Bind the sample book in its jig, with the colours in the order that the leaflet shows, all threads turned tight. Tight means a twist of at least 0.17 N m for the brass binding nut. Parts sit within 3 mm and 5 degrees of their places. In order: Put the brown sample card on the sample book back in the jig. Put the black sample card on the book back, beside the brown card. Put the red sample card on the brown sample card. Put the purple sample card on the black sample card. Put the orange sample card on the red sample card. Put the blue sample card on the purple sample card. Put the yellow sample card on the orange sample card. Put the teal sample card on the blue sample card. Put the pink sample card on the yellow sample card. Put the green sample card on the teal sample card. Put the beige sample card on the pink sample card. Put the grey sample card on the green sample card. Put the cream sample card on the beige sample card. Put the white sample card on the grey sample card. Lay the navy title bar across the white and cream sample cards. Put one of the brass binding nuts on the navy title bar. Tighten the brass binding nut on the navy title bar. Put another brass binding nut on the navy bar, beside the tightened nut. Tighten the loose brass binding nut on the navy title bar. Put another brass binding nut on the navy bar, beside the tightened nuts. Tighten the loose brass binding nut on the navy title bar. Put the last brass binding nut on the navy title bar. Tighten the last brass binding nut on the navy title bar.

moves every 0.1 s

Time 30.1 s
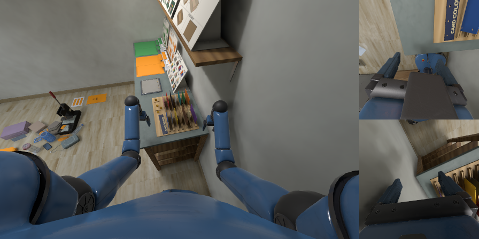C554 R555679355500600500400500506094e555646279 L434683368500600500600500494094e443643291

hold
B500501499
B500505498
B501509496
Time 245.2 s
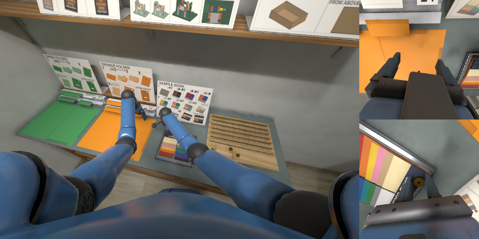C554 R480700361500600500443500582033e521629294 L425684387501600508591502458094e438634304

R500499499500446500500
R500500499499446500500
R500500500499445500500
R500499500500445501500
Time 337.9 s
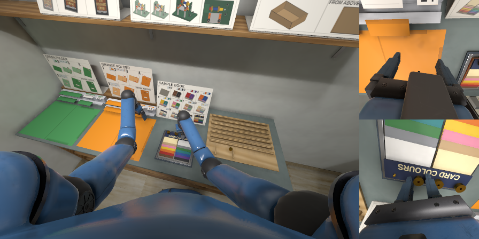C554 R507700355500600500401500485033e538643282 L425684387501600508591502458094e438634304

R500500500500450500500
R500500500500449500500
R500500500500449500500
R500499500500449500500
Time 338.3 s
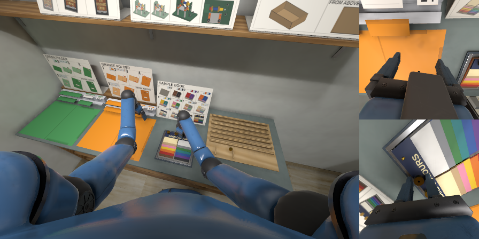C554 R507700355500600500449500414033e538643282 L425684387501600508591502458094e438634304

R500499500500449500500
R500499500500450500500
R500500499500450500500
R500500499500449500500
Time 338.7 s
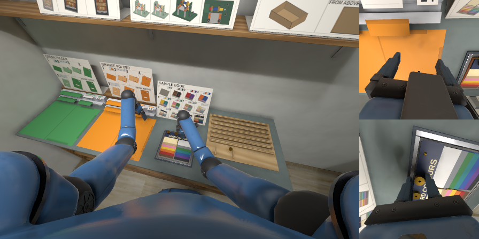C554 R507700355500600500524500403033e537643282 L425684387501600508591502458094e438634304

R500500500500461500479
R500499500500482500500
hold
hold
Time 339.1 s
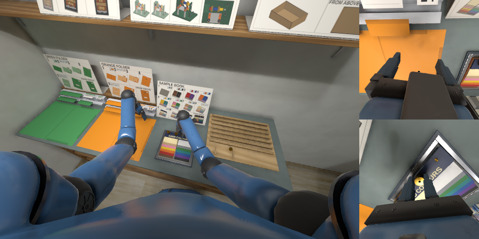C554 R507700355501600499557499418023e537643282 L425684387501600508591502458094e438634304

R499500501501500501500
hold
R500500501501513500500
R500500501501535500500
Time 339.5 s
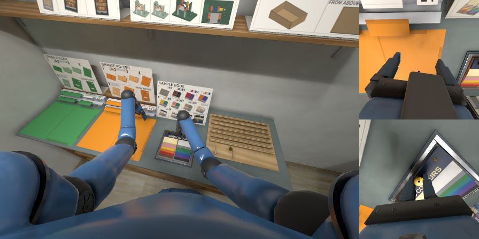C554 R507700355501600500550499414022e537643282 L425684387501600508591502458094e438634304

R500500501501549500500
R499500501501554500500
R499500501501555500500
R499500501501555500500
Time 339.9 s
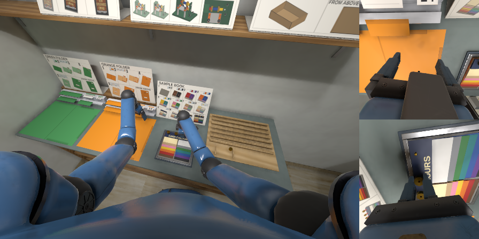C554 R507700355500600500484500401022e537643282 L425684387501600508591502458094e438634304

R500500500500554500500
R500500500500554500500
R499500500500554500500
R499500500500554500500
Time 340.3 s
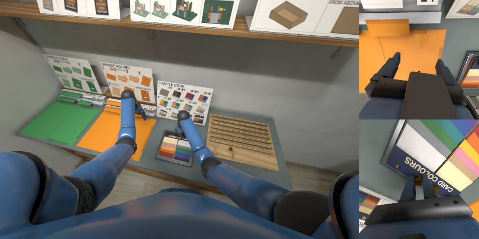C554 R507700355500600500411500454022e538643282 L425684387501600508591502458094e438634304

R499500500500554500500
R499500500500554499500
R499500500500554499500
R499500500500554500500
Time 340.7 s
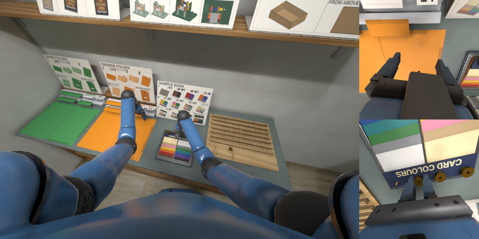C554 R507700355500600500406500535022e537643282 L425684387501600508591502458094e437634304

R499500500500554500500
R499500500500554500500
R499500500500554500500
R498499500500554500500
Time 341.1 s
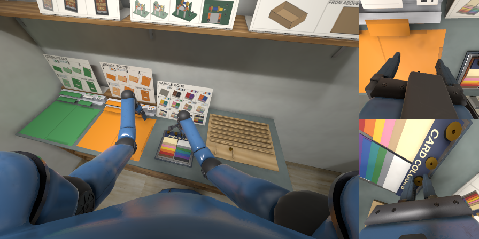C554 R507700355500600500463500593022e537643282 L425684387501600508591502458094e437634304

R498499500500555499500
R499500501500555500500
R499500501500543500500
R500499501500521500500
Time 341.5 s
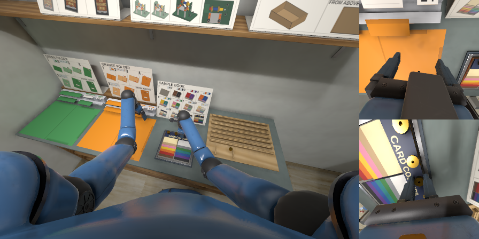C554 R507700355500600500531500595024e537643282 L425684387501600508591502458094e438634304

hold
hold
R500499500501501500500
hold
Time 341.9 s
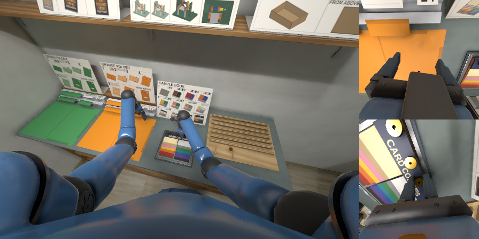C554 R507700355500600500541500591024e538643281 L425684387501600508591502458094e438634304

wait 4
R501499500
hold
hold
R500499500500500500512
hold
hold
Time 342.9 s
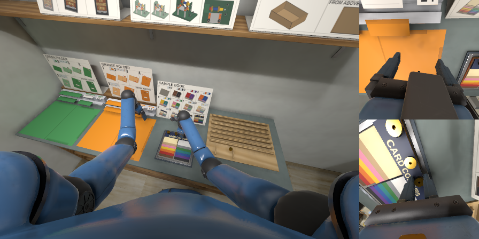C554 R507700355500600500541500591032e538643282 L425684387501600508591502458094e438634304

hold
R500497500500497500500
R501486500500479500500
R504475499500460500500
